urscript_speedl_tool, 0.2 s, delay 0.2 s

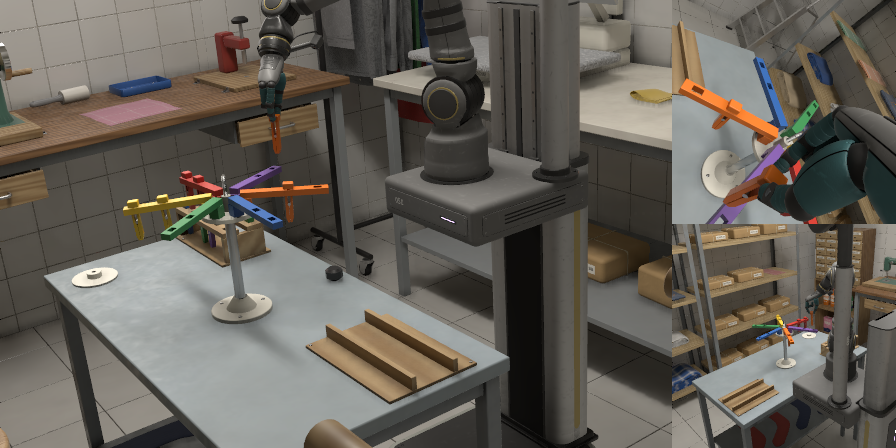R -160 425 1768, -3 100 1, -32 0 -95, 4, tips 13 29 104, 13 53 105, 5 37 53. Base. Camera 775, -3 35 94, 100 9 0

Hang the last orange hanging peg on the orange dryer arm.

speedl(in_tool([0.155, 0.181, 0.028, -0.01, -0.02, -0.61]), a=5)
rq_move(255)
set_thumb([0.000, 0.000, 0.000])
set_index([0.000, 0.000, 0.000])
set_middle([0.000, 0.000, 0.000])
set_base([0.000, 0.000, 0.00])
